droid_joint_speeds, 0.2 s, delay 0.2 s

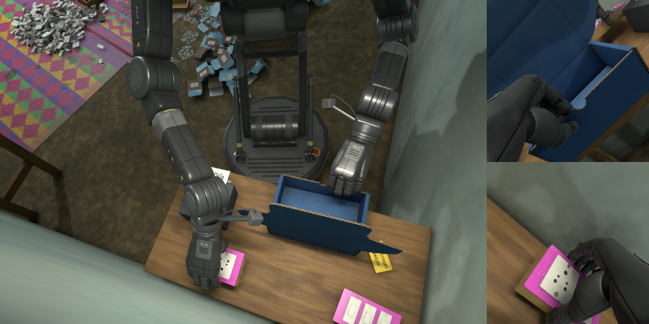R joints 57 6 -54 45 18 -59 49, 668 -106 64, 0 -1 -100, 98 -18 1, 72, tips 16 -1 126, 21 87 126, 4 85 125, -13 84 122, -28 86 109. L joints 5 25 -15 108 30 -48 -9, 478 178 73, 33 -10 -94, -83 45 -34, 0, tips 15 -40 124, 20 -54 126, 3 -51 125, -13 -49 122, -27 -50 109. Torso joints 379. Base. Camera 763 60 865, -41 -13 -90, -4 99 -13

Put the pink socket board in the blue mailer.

[-0.28, 0.64, 0.16, 1.20, 0.17, -0.49, 0.00, 0.41, 0.000, 0.000, 0.000, 0.000, 0.000, 0.000, 0.000, 0.000, 0.000, 0.000, 0.000, 0.000, 0.000, 0.000, 0.000, 0.19, -0.17, -0.13, -0.11, -0.12, -0.09, 0.03, 1.00, 0.000, 0.000, 0.000, 0.000, 0.000, 0.000, 0.000, 0.000, 0.000, 0.000, 0.000, 0.000, 0.000, 0.000, 0.000, 0.000, 0.000, 0.000, 0.00]
